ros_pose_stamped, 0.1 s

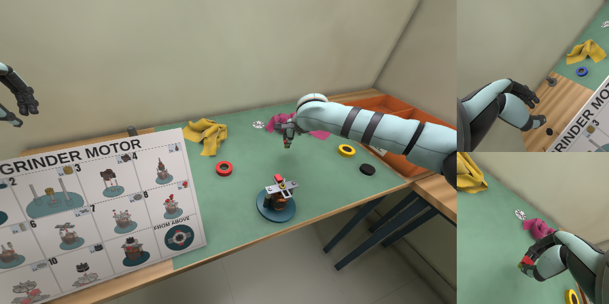R 661 -272 82, 1 0 -100, 97 -23 1, 10, tips 13 27 104, 20 50 105, 6 50 105. L 483 307 328, 0 0 -100, -99 -12 0, 23, tips 13 -22 104, 20 -57 105, 5 -57 106. Base. Camera 175 -9 507, 72 -8 -69, -10 -100 2
right_pose: {position: {x: 0.6610, y: -0.2716, z: 0.0825}, orientation: {x: 0.784, y: 0.620, z: 0.002, w: 0.003}}
right_gripper: {position: 0.0104}
right_thumb: {thumb_x: 0.0128, thumb_y: 0.0269, thumb_z: 0.1037}
right_index: {index_x: 0.0198, index_y: 0.0498, index_z: 0.1048}
right_middle: {middle_x: 0.0057, middle_y: 0.0501, middle_z: 0.1049}
left_pose: {position: {x: 0.4834, y: 0.3068, z: 0.3276}, orientation: {x: -0.749, y: 0.663, z: 0.000, w: 0.000}}
left_gripper: {position: 0.0227}
left_thumb: {thumb_x: 0.0128, thumb_y: -0.0217, thumb_z: 0.1041}
left_index: {index_x: 0.0201, index_y: -0.0570, index_z: 0.1051}
left_middle: {middle_x: 0.0049, middle_y: -0.0570, middle_z: 0.1056}
base: {forward: 0.0000, left: 0.0000, turn_left: 0.000}

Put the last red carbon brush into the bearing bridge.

right_pose: {position: {x: 0.6538, y: -0.2654, z: 0.0893}, orientation: {x: 0.733, y: 0.680, z: 0.003, w: 0.001}}
right_gripper: {position: 0.0000}
right_thumb: {thumb_x: 0.0137, thumb_y: 0.0384, thumb_z: 0.1006}
right_index: {index_x: 0.0190, index_y: 0.0448, index_z: 0.1035}
right_middle: {middle_x: 0.0049, middle_y: 0.0450, middle_z: 0.1028}
left_pose: {position: {x: 0.4837, y: 0.3070, z: 0.3269}, orientation: {x: -0.749, y: 0.663, z: 0.000, w: 0.000}}
left_gripper: {position: 0.0226}
left_index: {index_x: 0.0200, index_y: -0.0569, index_z: 0.1050}
left_middle: {middle_x: 0.0049, middle_y: -0.0571, middle_z: 0.1055}
base: {forward: 0.0000, left: -0.0001, turn_left: 0.000}
